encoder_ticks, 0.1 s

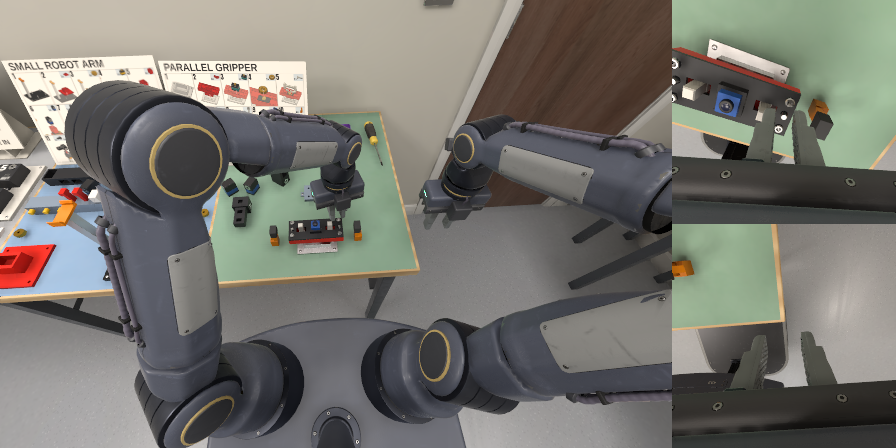R joints 14 1 18 119 -23 63 15, 337 -249 172, 0 0 -100, 0 -100 0, 32. L joints -44 43 -12 94 -10 55 56, 418 -35 108, 0 0 -100, 26 -97 0, 16. Torso joints 431. Base. Head -4 58. Camera 41 -6 670, 53 -4 -85, -7 -100 0
2207,2062,2250,3407,1782,2759,2219,32,1544,2537,1914,3122,1932,2678,2690,16,431,0,0,2048,2002,2709

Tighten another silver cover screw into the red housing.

2208,2062,2250,3408,1782,2759,2218,32,1505,2566,1839,3110,1992,2660,2924,16,431,0,0,2048,2001,2709
